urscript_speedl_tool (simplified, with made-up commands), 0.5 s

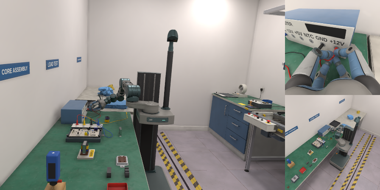R -480 559 2028, -78 39 -49, -11 69 72, 0, tips 0 -9 155, 18 0 155, 0 10 158, -7 0 158. Base. Camera 607, 1 18 98, 100 -6 0

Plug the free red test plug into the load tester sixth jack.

speedl(in_tool([0.000, 0.002, -0.004, 0.00, 0.00, 0.00]), a=5)
rq_move(255)
set_thumb([0.000, -0.064, 0.039])
set_index([0.068, 0.000, 0.059])
set_middle([0.000, 0.093, 0.076])
set_ring([-0.097, 0.000, 0.078])
set_base([0.000, 0.000, -0.002])
